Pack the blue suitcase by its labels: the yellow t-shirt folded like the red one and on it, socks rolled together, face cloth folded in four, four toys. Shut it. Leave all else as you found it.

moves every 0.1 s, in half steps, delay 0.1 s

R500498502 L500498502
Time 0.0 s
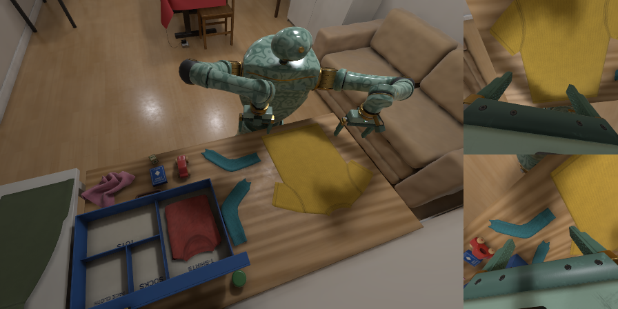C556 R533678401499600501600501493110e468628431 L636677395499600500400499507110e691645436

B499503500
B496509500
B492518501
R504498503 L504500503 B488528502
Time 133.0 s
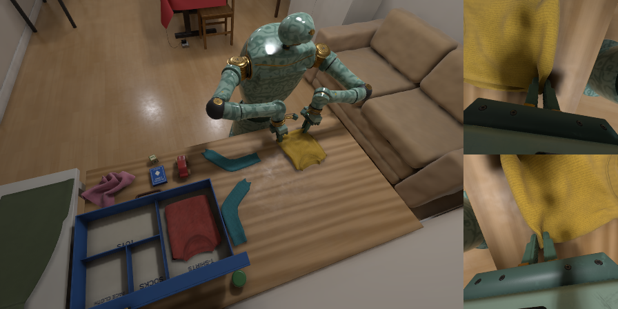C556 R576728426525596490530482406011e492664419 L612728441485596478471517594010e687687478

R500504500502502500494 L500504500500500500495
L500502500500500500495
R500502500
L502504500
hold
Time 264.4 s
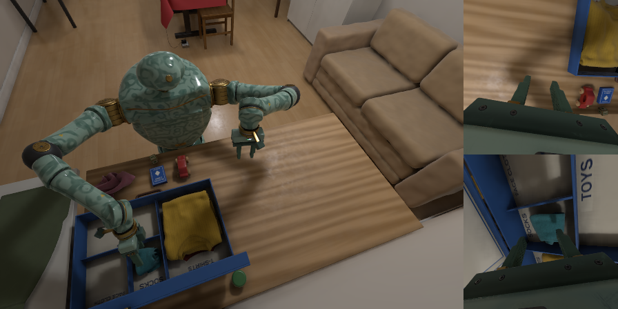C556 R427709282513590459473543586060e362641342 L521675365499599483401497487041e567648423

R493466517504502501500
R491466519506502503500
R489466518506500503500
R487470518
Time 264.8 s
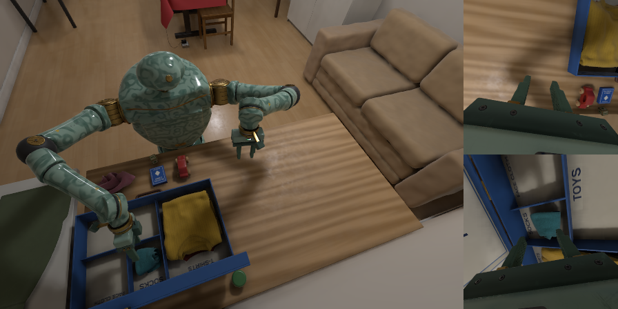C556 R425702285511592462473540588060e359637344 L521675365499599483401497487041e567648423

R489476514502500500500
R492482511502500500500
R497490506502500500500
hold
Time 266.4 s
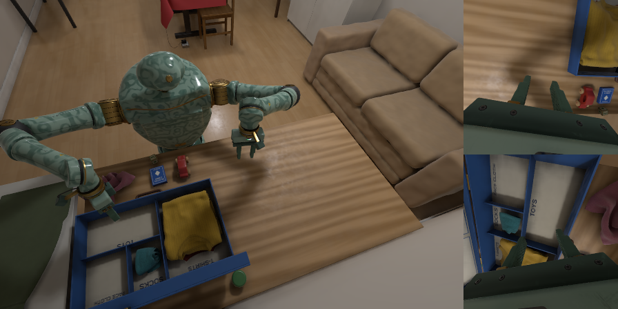C556 R403687314507598479433520571060e335636358 L521675365499599483401497487041e567648423

R462498550505466507500e462530521
R463500548505466507500e463528524
R463500548505466507500e467528523
R465500547505466507500
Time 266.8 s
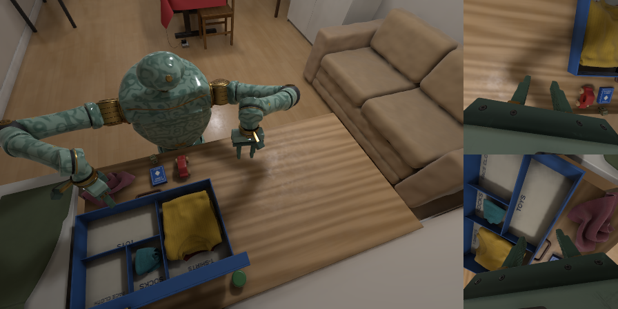C556 R394687325506599484415513550060e326642363 L521675365499599483401497487041e567648423

R467500545505466507500
R470500541505466507500e476520522
R471498539505468507500e478524518
R471498537505468507500e481528515
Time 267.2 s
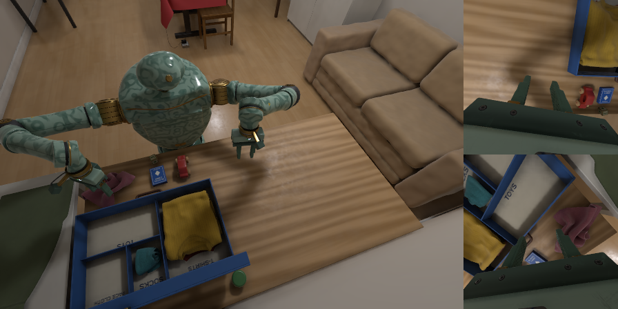C556 R387687334505599489404508528060e320646368 L521675365499599483401497487041e567648423

R474498534503468507500e485516518
R481500525503474507500e490508512
R489500516501482504500
R494500509502490502500
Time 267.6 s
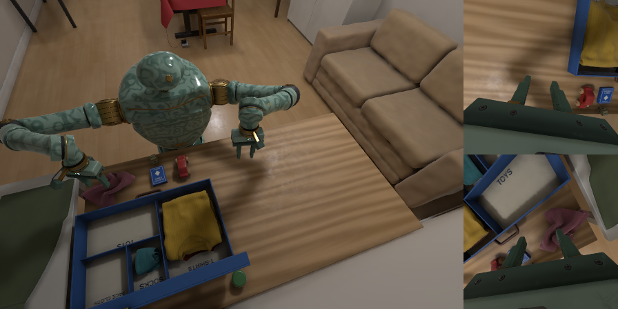C556 R382687340503600491400504507060e316650371 L521675365499599483401497487041e567648423

hold
hold
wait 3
R502498500
R502498498 B499499500
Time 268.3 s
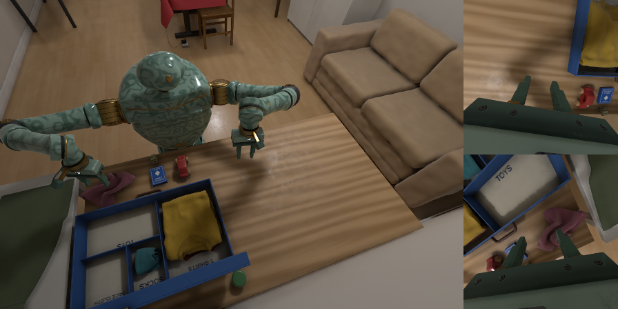C556 R382687341503600492400503505060e316651372 L521675365499599483401497487041e567648423

R505498497 B498497500
R507500497 B497496500
R509500497 B496496500
R513498496 B496495500
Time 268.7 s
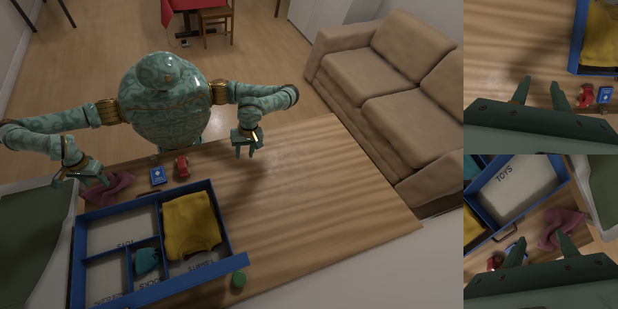C556 R382687340503600492400503505060e315650371 L520675365499599483401497487041e566648423

R515498495 B495494500
R514500492 B494494500
R516500493 B493493500
R520498491 B493492500
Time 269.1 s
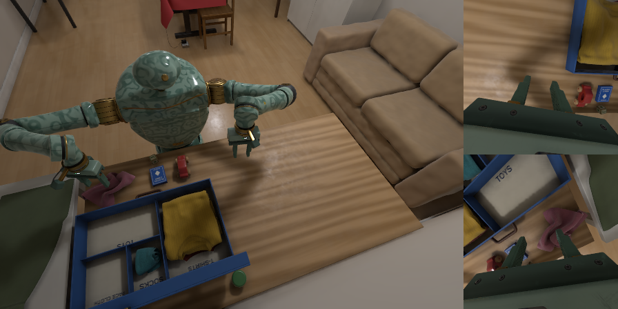C556 R382687340503600492400503505060e315648370 L517675366499599483401497487041e563648425

R522498490 B492491500
R522500490 B491490500
R524498490 B491490500
R525498488 B491489500
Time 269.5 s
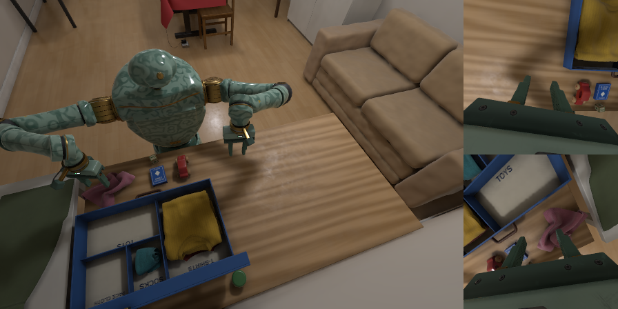C556 R382687340502600492400503505060e314646369 L513675368499599483401497487041e558648427

R527500487 B490489500
R526500489 B489488500
R528498489 B489488500
R529498487 B489487500
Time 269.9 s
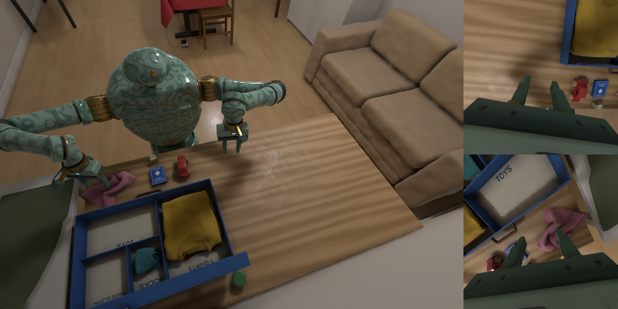C556 R382687340502600492400503505060e313644367 L507675371499599483401497487041e553648429

R529500485 B489487500
R529500485 B489487500
R531498485 B488487499
R531498485 B488487500
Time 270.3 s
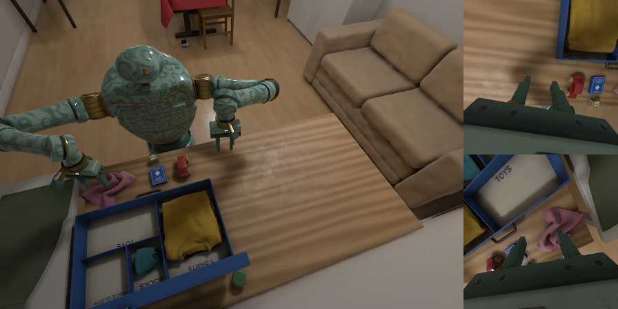C556 R381687340502600492400503505060e312642366 L500675374499599483401497487041e546648432

R529500487 B488487500
R531500485 B489487500
R531498485 B489487500
R529498487 B489488500
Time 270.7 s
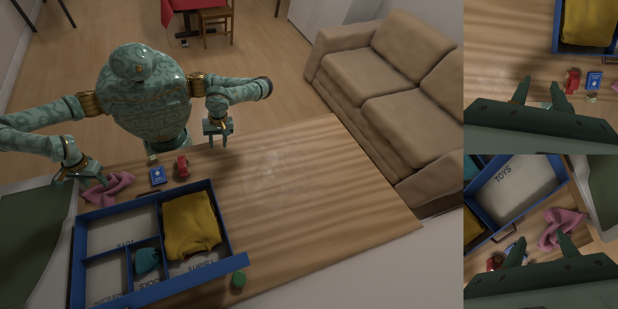C556 R381687340502600492400503505060e311641365 L493675377499599483401497487041e539648435

R528500489 B489488500
R529500487 B489488500
R527500487 B489488500
R525498488 B490489500
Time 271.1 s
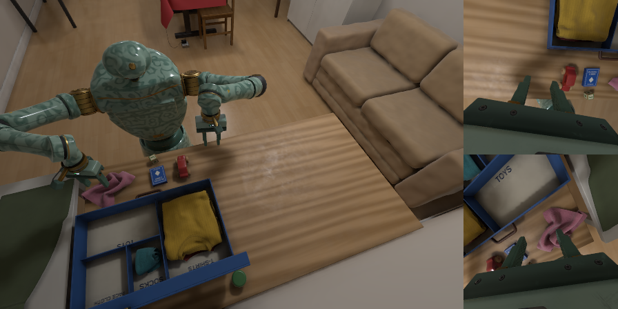C556 R381687340502600492400503505060e311640365 L487675380499599483401497487041e533648438

R524498490 B491489500
R522500490 B491490500
R520500489 B492491500
R520498491 B492492499
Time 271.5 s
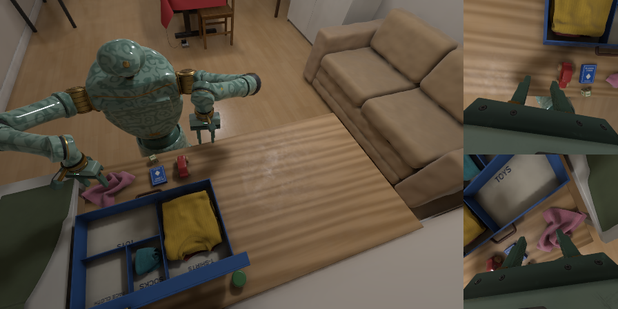C556 R381687340502600492400503505060e310639365 L481675383499599483401497487041e527648441

R520498491 B493492500
R516498493 B494493500
R514498492 B495493500
R513500494 B495494500
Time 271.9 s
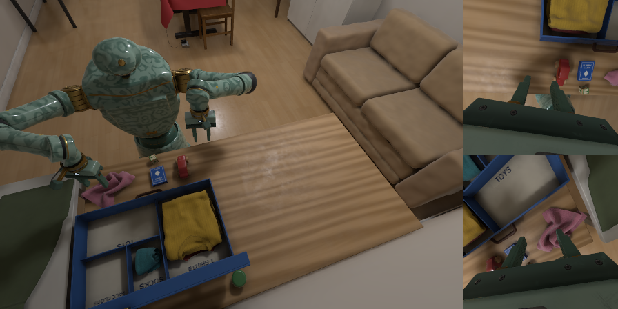C556 R381687340502600492400503505060e310639365 L477675384499599483401497487041e523648443

R511500496 B496495500
R509498497 B496497500
R506498499 B497498500
R504498501 B498498500
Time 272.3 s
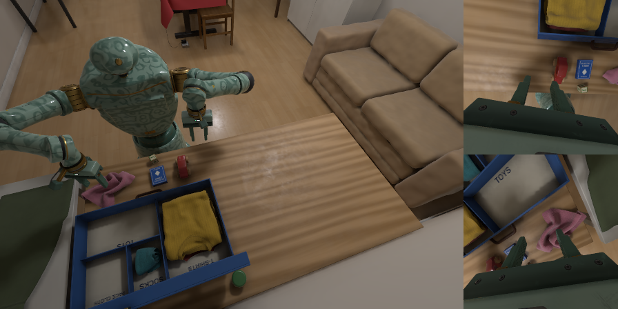C556 R381687340503600492400503505060e310639366 L475675386499599483401497487041e521648444

hold
hold
hold
R500502500502498500500 L480500498500504500500
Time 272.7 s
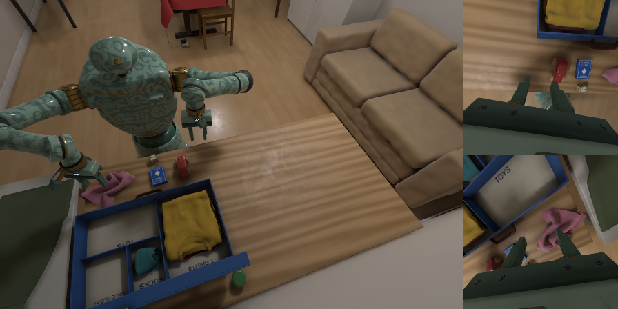C556 R380687340503600492400503505060e310639366 L474675386499599483401497487041e520648444

R496506499502496500500 L457502492500508502503
R494512499504494503500 L435504486499512504500
R494516499506492503500 L422508484499516504500
R496518497506492503500 L415514485499518504500
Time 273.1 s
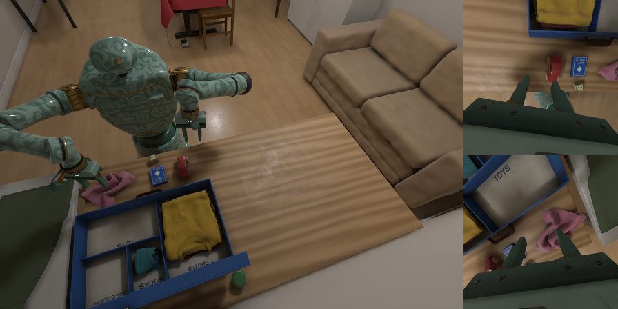C556 R380689340502600494400502502060e310639365 L466675384497598483400495492044e518647439

R496520497506492503500 L416518483501518504503
R496520497506492503500 L418520483501518506500e460512438
R496520497506492501500 L417524485499518506500e462522440
R496522497506490501500 L417526485499518506500
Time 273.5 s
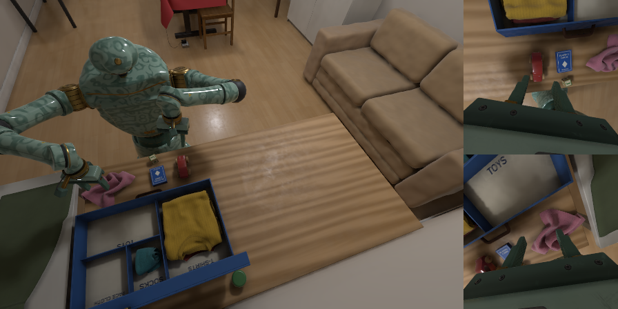C556 R379693339500600498400500496060e312641364 L449679380492598484400493505047e510647426

R496524497506490503500 L417528485499518506504
R498524498506492503500 L420530483499518506500
R500524500506492503497 L421534486499518504500
R500526500506490503500 L423538486499516504500e452538453
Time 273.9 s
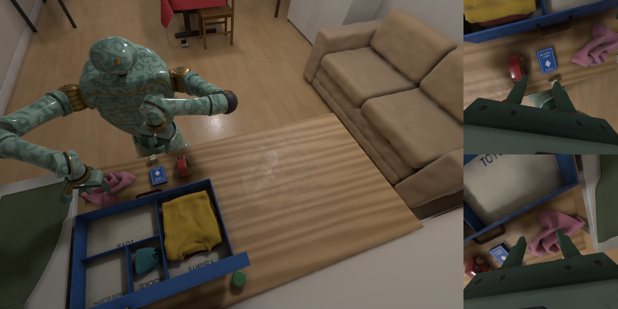C556 R379698338498600503401498490060e313644363 L431685376487598486402489519051e501652414

R500528498506488503500 L425542486497514504500e451542457
R500530498506488501500 L429548487497514504500e450546460
R500530500506490501500 L433552488498514502504e452548465
R500530498504490501500 L437556489498512502500
